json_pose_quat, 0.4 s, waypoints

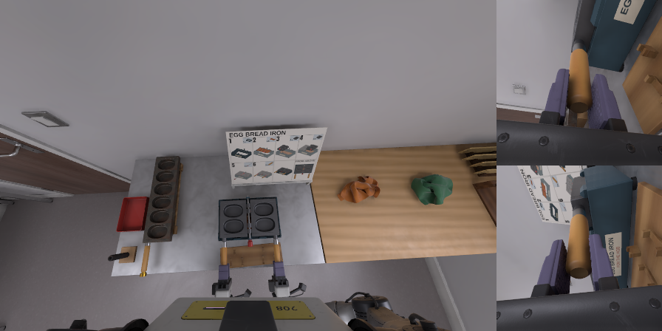R 76 -130 88, 100 5 0, 0 3 -100, 24. L 65 104 88, 100 5 0, 0 -4 -100, 24. Base. Head 0 69. Camera 216 0 915, 36 0 -93, 0 -100 0
{"right": {"position": [0.076, -0.130, 0.088], "rotation": [0.519, -0.505, 0.495, -0.480], "gripper": 0.024}, "left": {"position": [0.065, 0.104, 0.088], "rotation": [0.501, -0.523, 0.477, -0.499], "gripper": 0.024}, "base": [0.000, 0.000, 0.000], "head": [-0.001, 1.199]}

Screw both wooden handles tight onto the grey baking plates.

{"right": {"rotation": [0.593, -0.414, 0.572, -0.386], "gripper": 0.039}, "left": {"rotation": [0.580, -0.437, 0.555, -0.406], "gripper": 0.039}}
